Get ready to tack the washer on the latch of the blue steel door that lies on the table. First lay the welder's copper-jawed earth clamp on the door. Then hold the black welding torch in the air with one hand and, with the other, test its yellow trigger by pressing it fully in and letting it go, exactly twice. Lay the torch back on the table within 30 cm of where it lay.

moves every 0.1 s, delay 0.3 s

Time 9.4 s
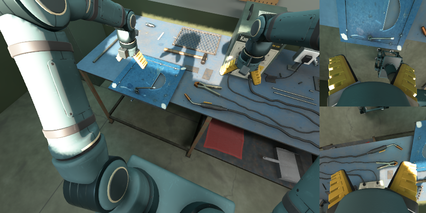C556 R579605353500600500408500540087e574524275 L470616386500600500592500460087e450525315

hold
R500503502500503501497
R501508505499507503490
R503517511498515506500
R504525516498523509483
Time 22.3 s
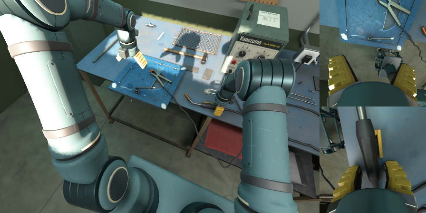C556 R583673362500600500522500597051e562563309 L470616386500600500592500460087e450525315

R500500500500500500490
R500500500500500500490
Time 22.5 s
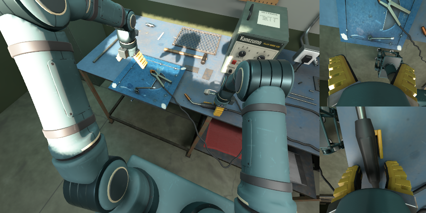C556 R583674362500600500522500597051e562563309 L470616386500600500592500460087e450525315

hold
R500501501500500500460
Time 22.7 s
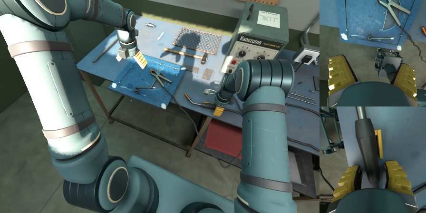C556 R583673362500600500522500597050e562563309 L470616386500600500592500460087e450525315

R500501501500500500490
R500501500500500500490
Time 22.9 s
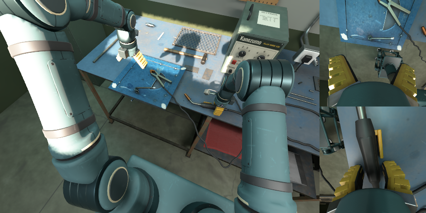C556 R583673362500600500522500597043e562563309 L470616386500600500592500460087e450525315

R500501500500500500490
R500501501500500500490
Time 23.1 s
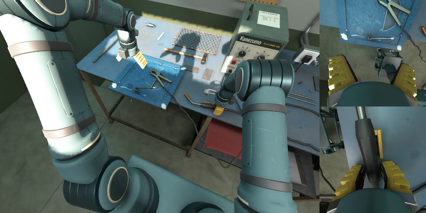C556 R583673362500600500522500597027e562563309 L470616386500600500592500460087e451525315

R500501500500500500490
R500501500500500500490
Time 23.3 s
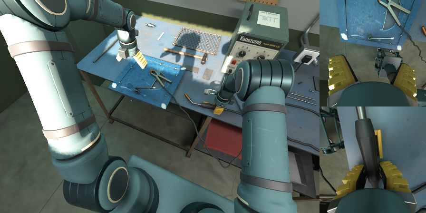C556 R583673362500600500522500597028e562563309 L470616386500600500592500460087e450525315

R500501500500500500490
R500501500500500500490
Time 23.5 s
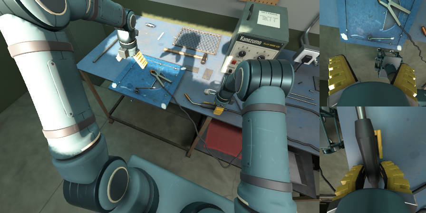C556 R583673362500600500522500598028e562563309 L470616386500600500592500460087e450525315

R500501500500500500490
hold
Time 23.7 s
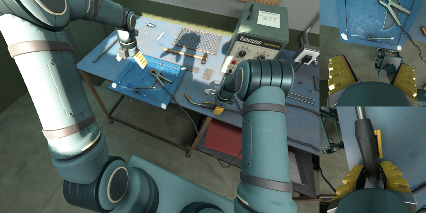C556 R583673362500600500522500597028e562563309 L470616386500600500592500460087e450525315

hold
hold
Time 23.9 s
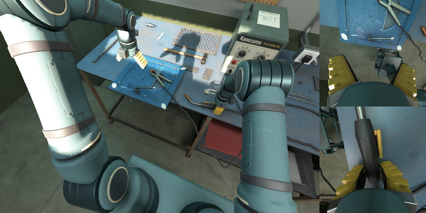C556 R583673362500600500522500597028e562563309 L470616386500600500592500460087e451525315

hold
hold
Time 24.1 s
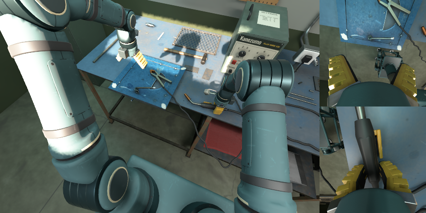C556 R583673362500600500522500597027e562563309 L470616386500600500592500460087e451525315

R500498500502500499500 L507501500500503500496
R501493501505500498500 L515502499500506501485
R502485503510499497500 L526503497500511501500
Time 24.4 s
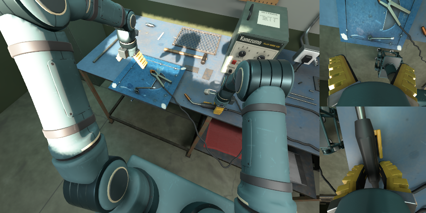C556 R583673362500600500522500597027e562563309 L470616386500600500592500460087e451525315

R503479503514499497490 L535503495500516501473
R503477504518499496500 L543504495499519501500
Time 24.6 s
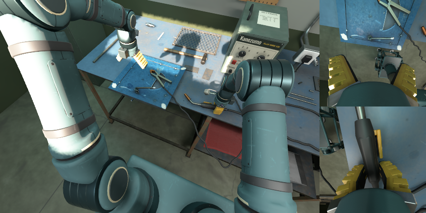C556 R583673362501600502522498597027e561561308 L472616386500600500590500457087e452525316

R502479505521499494500 L545505495499520502472
R502483506523498493500 L545505496500520502500
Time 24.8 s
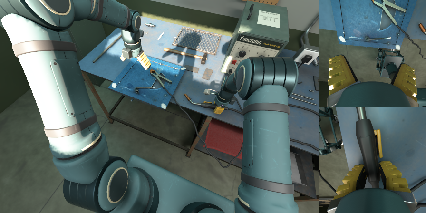C556 R583671363503600507522492597027e561559307 L476616385499600500588501452087e452525316

R502487506525498493500 L544505495500520501485
R503488505526498493500 L545505494500520501500
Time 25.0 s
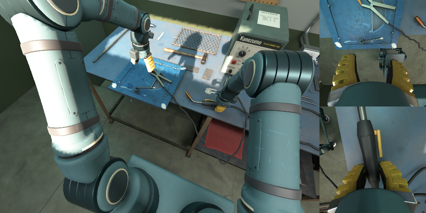C556 R584665364507597524521475595027e563550302 L488617384498600499578501437057e458527319

R503488506526498493500 L546505495500520501486
R503488507526498493500e524506496 L545505496499520501500
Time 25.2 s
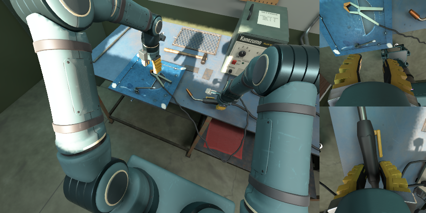C556 R584663365510593536518463591027e565548301 L495618384497600500570502429049e460527320

R503488506527499492500e518511500 L544505496499520502485
R502488506527499492500e515515504 L544505495500520502500
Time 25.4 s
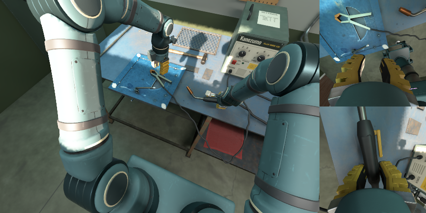C556 R585661366514584553515445582027e571547298 L505619383496600500559503419036e465529322

R503489506527498492500e512520507 L545505495500520501487
R502488506527498493500 L547505495500520501500
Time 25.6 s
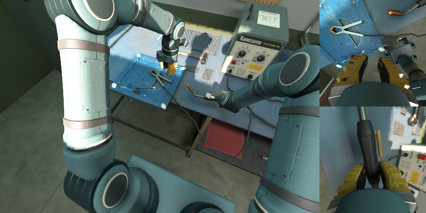C556 R585659367518572568511430571027e576548297 L514620382495600500546503411025e469531325

R502489506526498493500 L546507495500519501500
R502488506525498493500 L547508495500518501500
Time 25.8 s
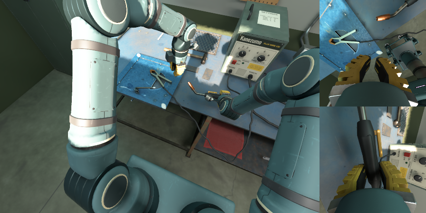C556 R586656369521552583505415552027e580553299 L526622381493600501529503404008e478535328

R502490504524499493500 L548510495500518501500
R502492504519499494500 L550512495499518501500
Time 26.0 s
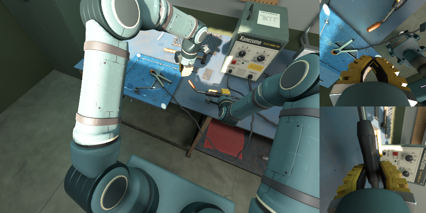C556 R586653370522534591500406535027e582558301 L536623380492600502514503401000e484538329

R501495503512499496500 L550512494499517501500
R501496501506500498500 L548512494500517501500
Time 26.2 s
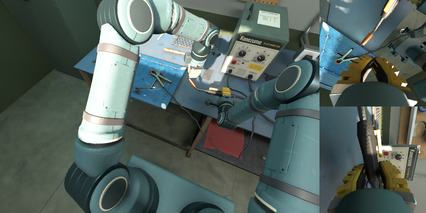C556 R587651371522516596495402518027e583563303 L546625379492600503501503400000e491543331

L544510495501516501500
L534508496500512500500
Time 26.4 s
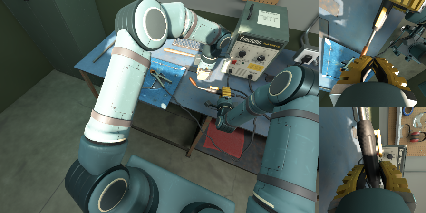C556 R587650372522503597491401505027e583567304 L557627378491600503488501401000e499549332

R499499501500499500500 L522505498500508500500
L509502499
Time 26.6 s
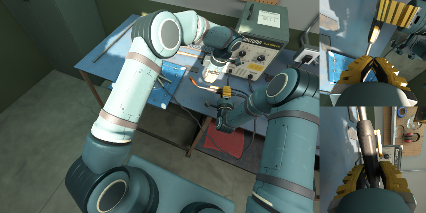C556 R587650372523500597490401502027e583568304 L567630377490599504476501403000e507554331

hold
hold
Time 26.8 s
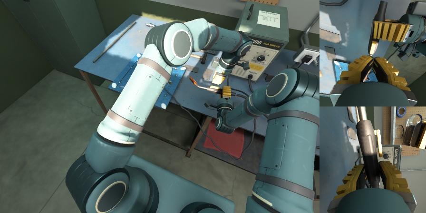C556 R587650372523500597490401502027e583568304 L574631376490599504468501405000e511558331

R500499500
hold
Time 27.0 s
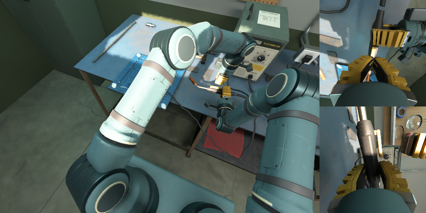C556 R587650372522500598490401502027e583568304 L575632376490599505466501406000e511558331

L500500500
L500503500
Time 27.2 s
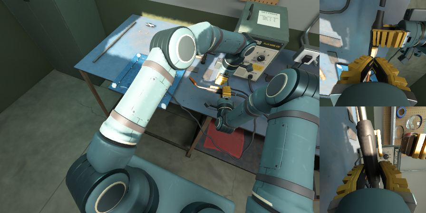C556 R587650372522500598490401502027e583568304 L575632376490599505466501406000e511558331

L500509500
L500515500
L501520500
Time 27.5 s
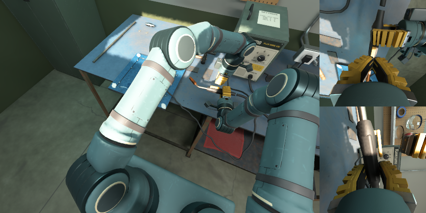C556 R587650372522500598490401502027e583568305 L575632376491599505466501406000e511558331

L501520500
L501518500500499500500
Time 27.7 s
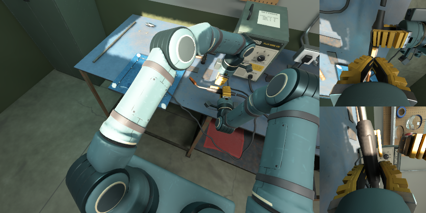C556 R587650372522500598490401502027e583568304 L575634376491599505466501406000e512560331

L501515500
L501514500
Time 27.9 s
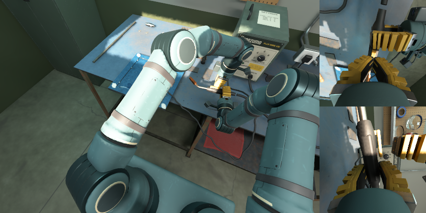C556 R587650372522500598490401502027e583568304 L576638376490599505466501406000e513562332

L501513499
L501512499
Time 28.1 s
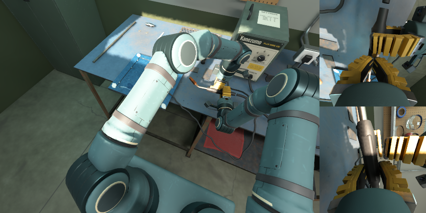C556 R587650372522500598490401503027e583568304 L576642376490599504467501406000e514564332

L501510499
hold
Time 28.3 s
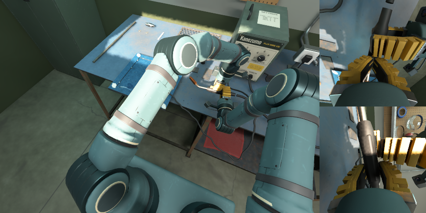C556 R587650372522501598489401503027e583568305 L576644376490599505467501406000e514565333

hold
hold
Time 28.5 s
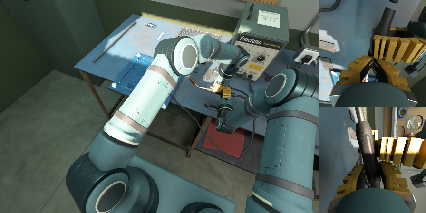C556 R588651372522501598489401504027e583568305 L576645376490599505467501406000e514565333

L500500499
L499493499
